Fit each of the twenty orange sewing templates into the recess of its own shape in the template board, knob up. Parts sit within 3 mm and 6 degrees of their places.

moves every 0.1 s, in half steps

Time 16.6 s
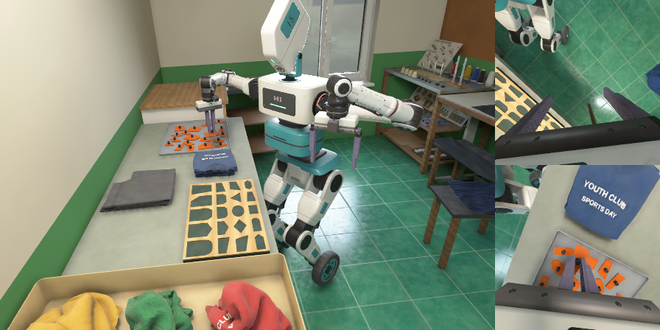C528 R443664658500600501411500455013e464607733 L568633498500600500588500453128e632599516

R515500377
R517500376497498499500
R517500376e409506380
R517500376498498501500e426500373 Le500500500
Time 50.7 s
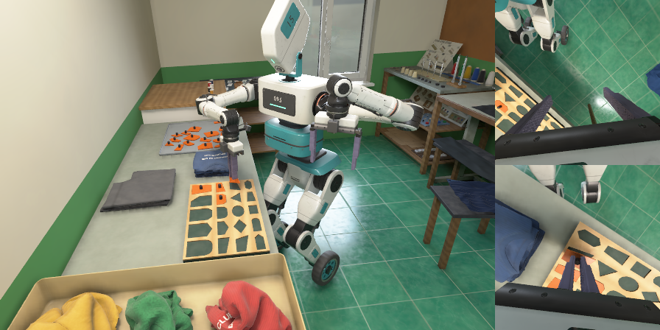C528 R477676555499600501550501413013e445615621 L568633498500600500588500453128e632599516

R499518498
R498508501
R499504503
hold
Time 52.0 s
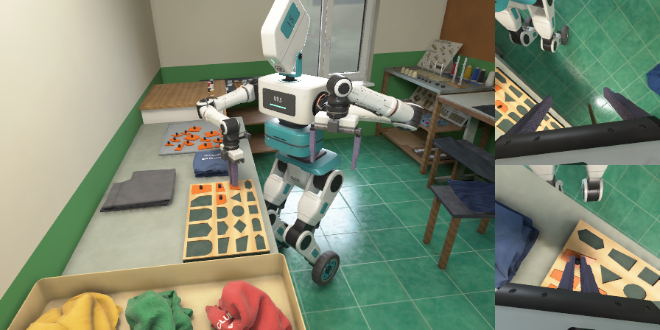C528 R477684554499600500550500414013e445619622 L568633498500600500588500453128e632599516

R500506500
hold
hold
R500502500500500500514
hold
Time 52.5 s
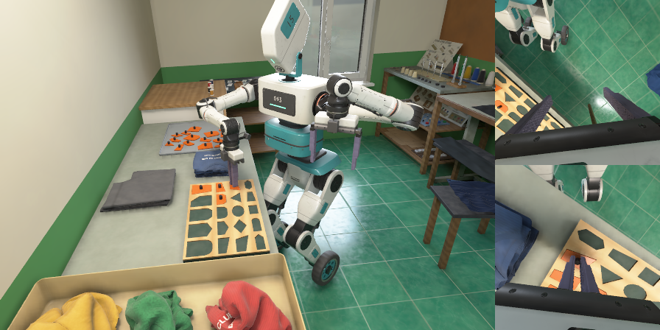C528 R477684554500600500550500414013e445619622 L568633498500600500588500453128e632599516

hold
hold
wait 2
R500492500
R500480500
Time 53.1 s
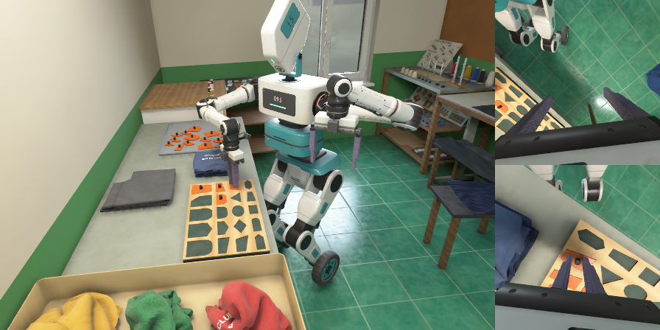C528 R477684554500600500550500414027e445619622 L568633498500600500588500453128e632599516

R497464504
R495448512500502500500
R486440529500510500500
R473440554500518500500
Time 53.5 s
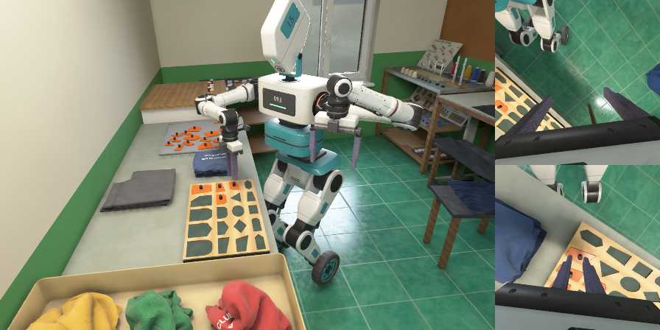C528 R476674557500600500548500412027e443614625 L568633498500600500588500453128e632599516

R458450578502524499500
R450468603502530499500
R447486615502534499500
R447496620502536499500
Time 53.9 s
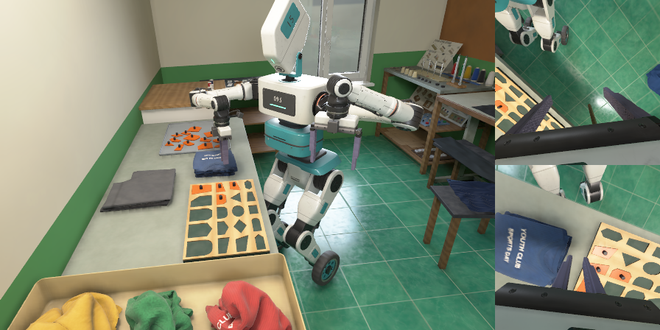C528 R466666578500600499528499404027e433611645 L568633498500600500588500453128e632599516

R450502620502536499500
R453502621502536499500
R455502625502536499500
R457502626502538499500
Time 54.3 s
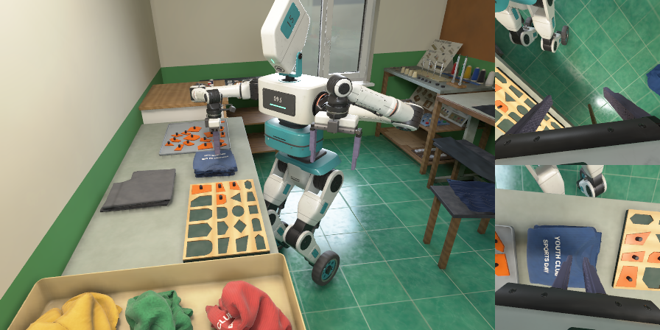C528 R455666604500600499501499400027e429612674 L568633498500600500588500453128e632599516

R460502627504538498500e527490645
R463500625504536498500
R466500626502536499500
R468502630502536499500
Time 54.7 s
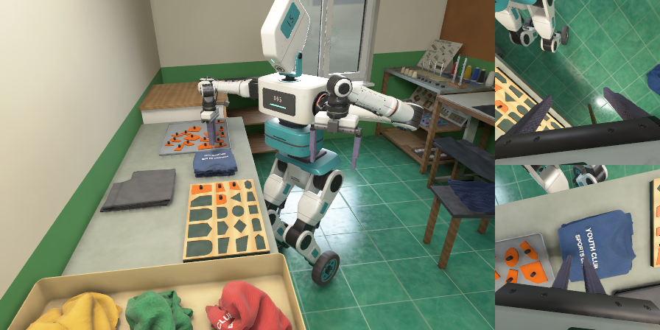C528 R447666631500600499474499404027e439610706 L568633498500600500588500453128e632599516

R470502629503536501500
R473500627503536501500
R476500628502536499500
R479500629502536499500e618486582
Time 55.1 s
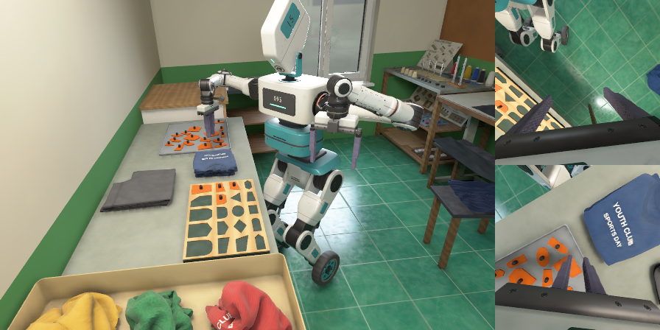C528 R441666659500600499449499414027e462607732 L568633498500600500588500453128e632599516

R481500630502536499500e619494566
R484500630502536499500
R487502631503536501500
R489500631503536501500
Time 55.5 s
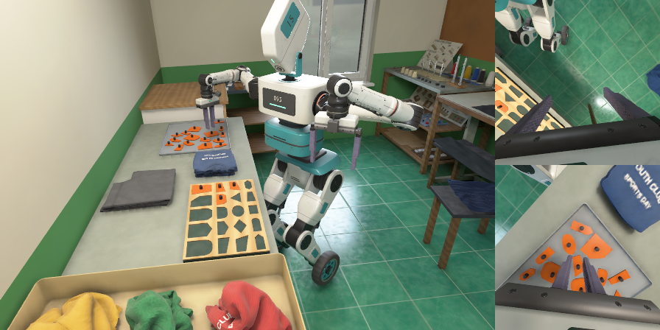C528 R438666687500600499427499431027e488605743 L568633498500600500588500453128e632599516

R493500631503536501500e587496513
R495500630502536499500e576504509
R497500631502536499500e564500504
R499500630503536501500e554494500
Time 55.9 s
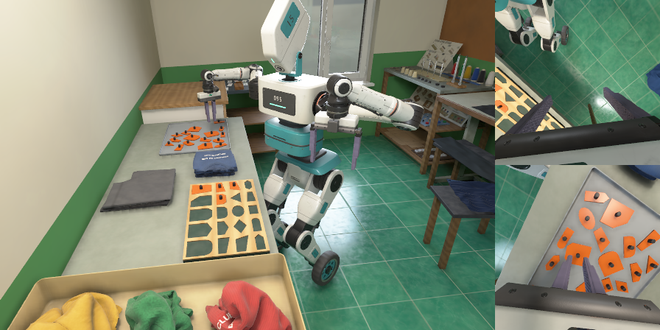C528 R437666716500600499412500453027e506605746 L568633498500600500588500453128e632599516

R504504630503536501500e547500499
R506512629503536501500e530504498
R506526626502534499500e520508499
R508536621502532499500
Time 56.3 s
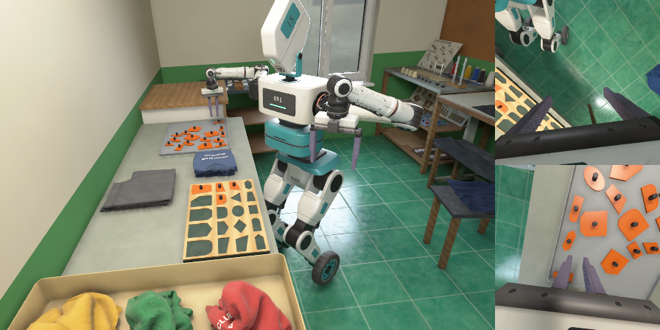C528 R439669744500600499402500478027e513606745 L568633498500600500588500453128e632599516

R509542605503530501500
R508546585503524501500
R503540561503516501500
R501530538503510501500
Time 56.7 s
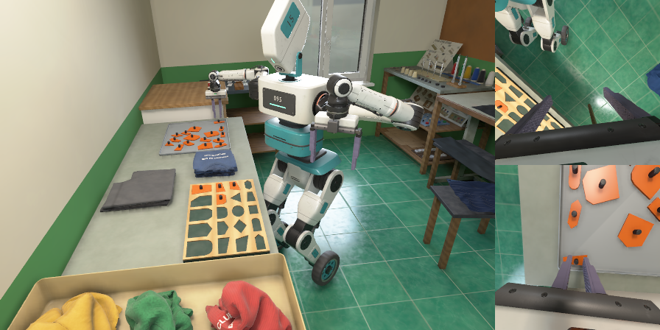C528 R441678763500600499400500497027e514608745 L568633498500600500588500453128e633599516

R500518518503506501500
R499506507
hold
hold
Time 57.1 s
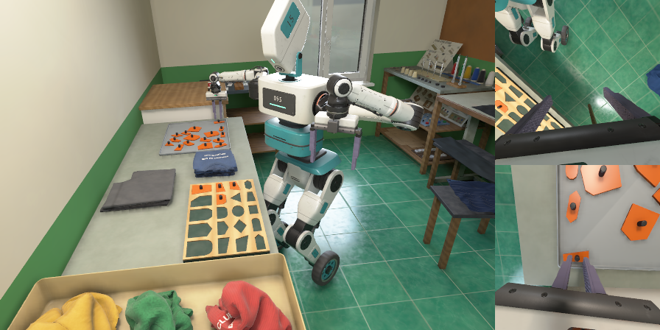C528 R441680765500600500400500499027e513608745 L568633498500600500588500453128e632599516

hold
R500510500
R502518499e501512502
R502522499e502518499
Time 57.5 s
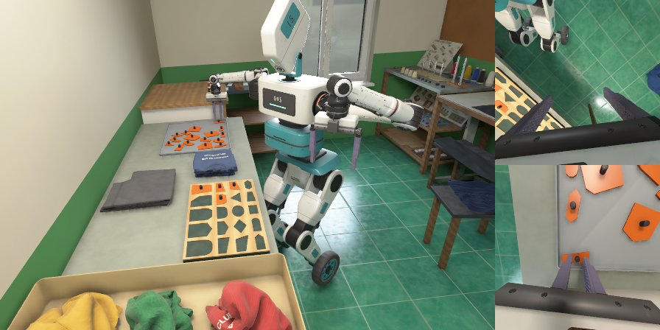C528 R441683765500600500400500499027e513609745 L568633498500600500588500453128e632599516

R500520500e502514499
R500514500e500504500
R500510500500500500480
R500506500
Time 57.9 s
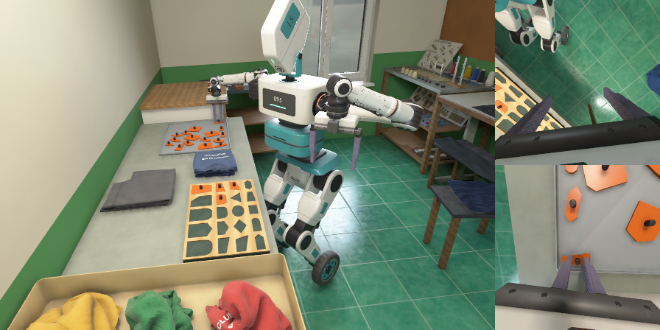C528 R441686765500600500400500499027e513611745 L568633498500600500588500453128e632599516

hold
hold
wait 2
R500498500
R500488500
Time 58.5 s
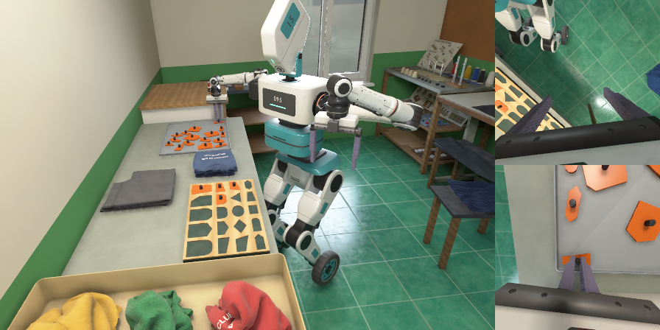C528 R441686765500600500400500499013e513611745 L568633498500600500588500453128e632599516

R501474497
R499454485500498500500
R498440468500494500500
R495434440499488498500e508478498
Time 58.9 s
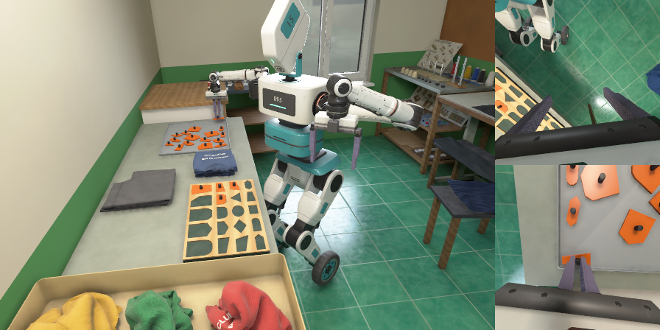C528 R441677762499600501400499497013e514607745 L568633498500600500588500453128e632599516

R495436413499484498500e502482499
R494446394499482498500e500488500
R496460379497480499500
R497480372497478499500
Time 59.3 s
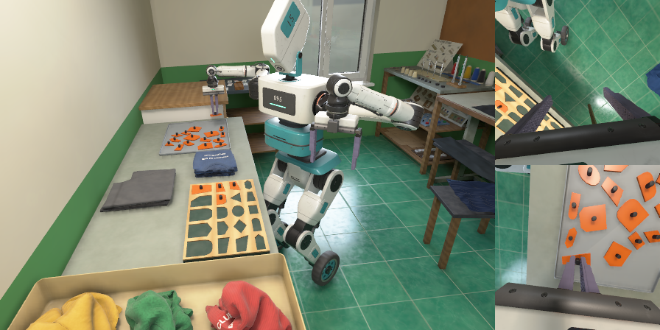C528 R440665740500600501401500484013e514604745 L568633498500600500588500453128e633599516

R499494371497476499500
R501500370497476499500e461504502
R503502369497478499500e452504502
R505502370498478501500e442504500
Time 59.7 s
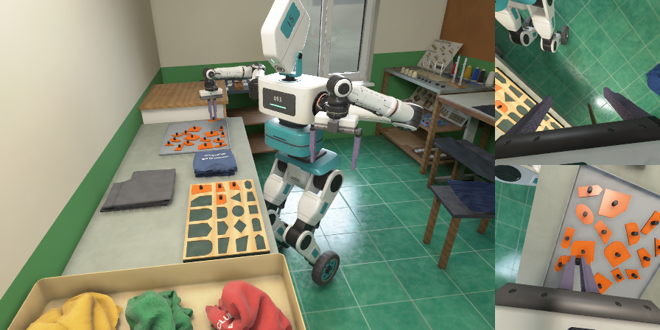C528 R440664712500600501406500467013e506603745 L568633498500600500588500453128e632599516

R508500371497478499500e429502497
R508500371497478499500e412500490
R511502372497476499500e399508481
R515500372497476499500
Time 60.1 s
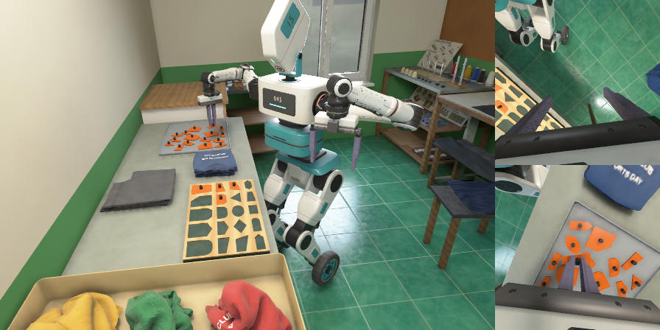C528 R442664685500600501413500451013e488604743 L568633498500600500588500453128e632599516

R517500371498478501500
R520502372498478501500
R522500373497478499500
R525500374497478499500
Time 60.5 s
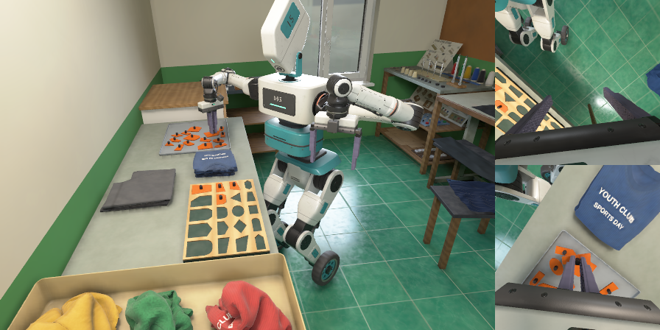C528 R446664657500600501422500438013e460606730 L568633498500600500588500453128e632599516

R527500373499478498500
R529500374499478498500e395522369
R532500375497476499500e418516360
R533500377498476501500e435514358
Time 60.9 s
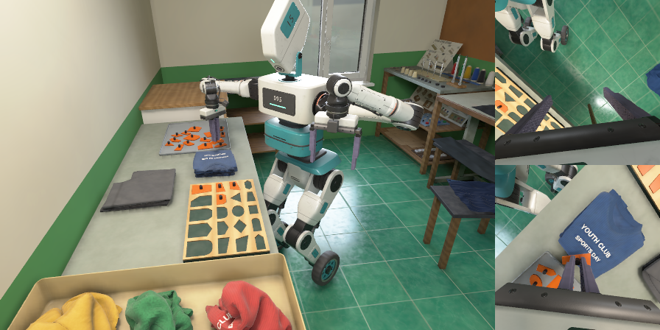C528 R452664630500600501434501425013e437612701 L568633498500600500588500453128e632599516

R536500378498478501500e453512354
R538500379498478501500e470506354
R543500379497478499500e486496362
R545500380497478499500e499478371 Le500500500
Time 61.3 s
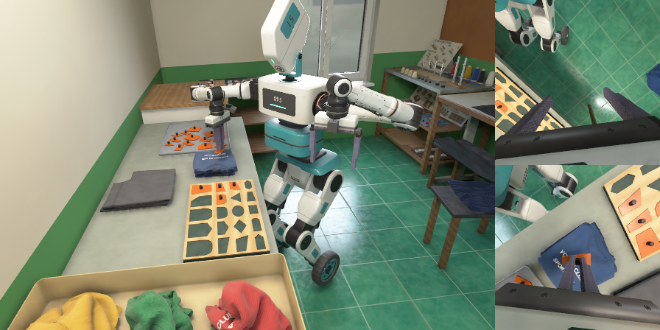C528 R461664604500600501447501415013e429613669 L568633498500600500588500453128e632599516

R544500380496476500500e511474374
R546500381496476502500
R549500382498478501500
R551500381497478499500
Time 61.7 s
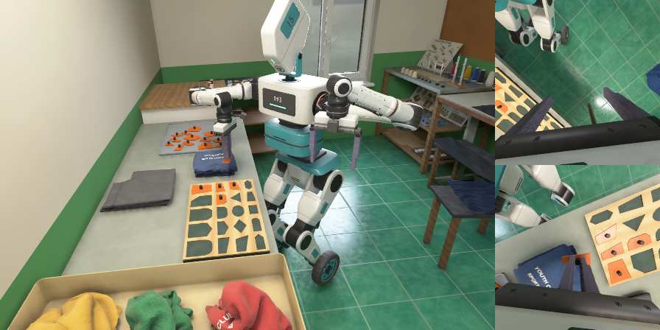C528 R471664578500600501462501407013e434609641 L568633498500600500588500453128e632599516

R552500383497478499500
R553508385496476500500
R555518386496476500500
R553530391498478501500
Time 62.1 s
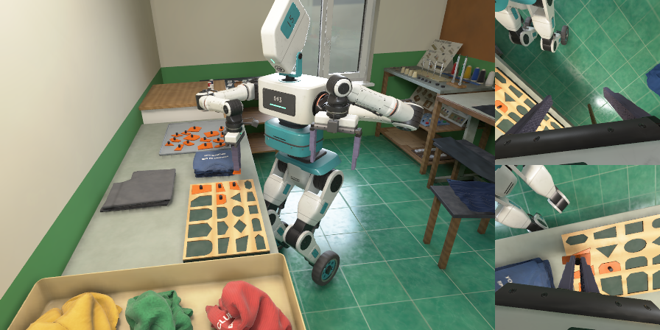C528 R483666553500600501479501402013e448609618 L568633498500600500588500453128e632599516

R552540401498480501500
R544546418496484500500
R533544435496488500500
R518534455496492500500
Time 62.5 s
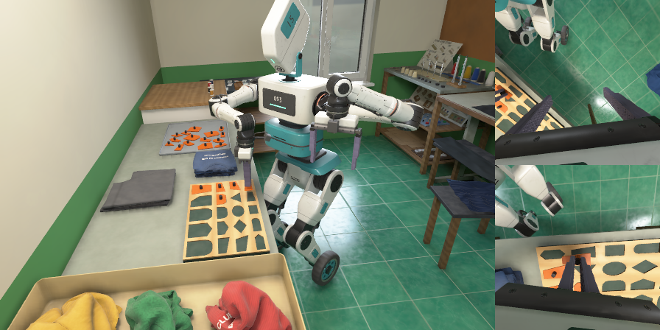C528 R494675535500600501491501400013e464611603 L568633498500600500588500453128e632599516

R509526473498494501500
R503514487
R498506496
R497502499
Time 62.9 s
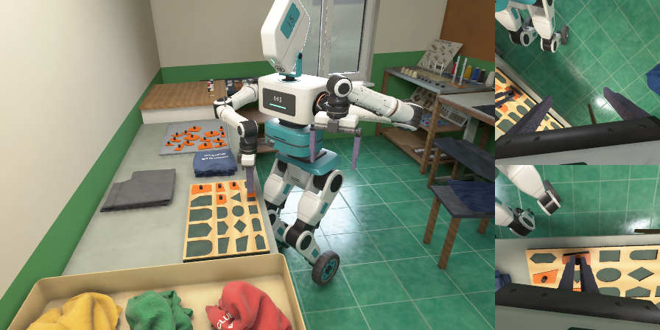C528 R495678532500600500493500400013e468613601 L568633498500600500588500453128e632599516

hold
hold
hold
R500510500
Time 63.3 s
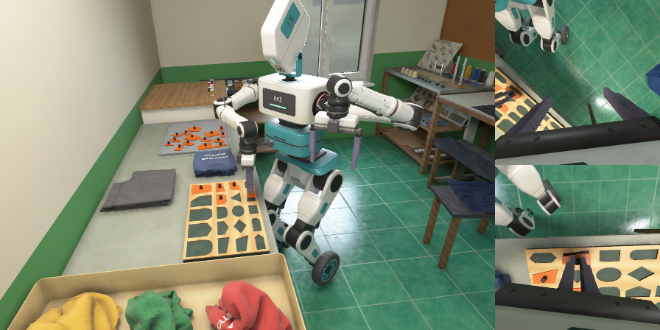C528 R495678532500600500493500400013e467613601 L568633498500600500588500453128e632599516

R501520502
R501524502
R500522500
R500516500
